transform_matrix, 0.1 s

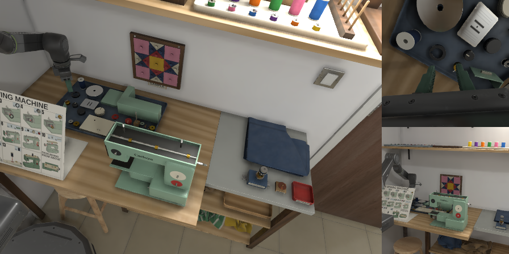R 722 50 81, -5 1 -100, -79 -62 3, 39. Base. Camera -12 -622 892, 64 5 -77, 22 -97 12
matrix: 0.617 -0.785 -0.046 0.722 -0.786 -0.618 0.013 0.050 -0.039 0.028 -0.999 0.081; gripper: 0.039
base: 0.000 0.000 0.000

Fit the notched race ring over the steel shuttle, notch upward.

matrix: 0.853 -0.519 -0.061 0.729 -0.519 -0.855 0.017 0.051 -0.061 0.017 -0.998 0.080; gripper: 0.046
